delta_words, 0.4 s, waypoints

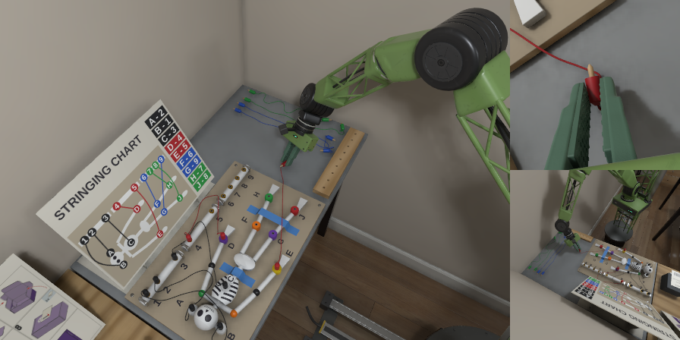R 96 960 752, -39 84 -37, -65 3 76, 12. Base. Camera 979, 0 80 60, 100 0 0

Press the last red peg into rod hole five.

R left 22 up 33 near 21 tipnear 12 cw 20 tipright 7 close 12 B500500500
